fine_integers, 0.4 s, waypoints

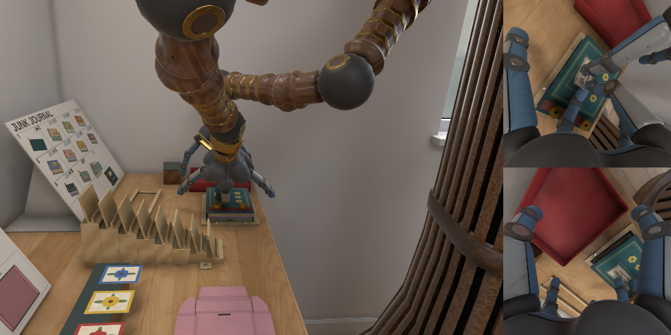R 591 -231 75, 4 -14 -99, -29 95 -14, 195, tips 0 -109 179, 109 0 178, 0 110 178, -109 0 178. L 528 -103 59, 11 -58 -81, 18 -79 59, 0, tips 0 7 178, 128 0 171, 0 -10 178, -129 0 170. Base. Camera 318 795 434, 15 -94 -30, -98 -18 6
59129,-23105,7475,-4642,30752,-2209,19540,0,-10937,17877,10945,-28,17845,38,10954,17841,-10950,12,17833,52830,-10277,5922,25014,2732,696,0,0,723,17755,12793,-40,17109,32,-999,17785,-12873,-22,17041,0,0,0

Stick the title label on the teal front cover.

59108,-23130,6086,-4633,30755,-2171,19540,0,-10927,17937,10938,-29,17851,38,10947,17848,-10941,12,17840,52827,-10287,5912,25018,2894,768,0,0,514,17634,12762,-41,17130,136,-764,17747,-12777,-22,17034,51,-5,-2
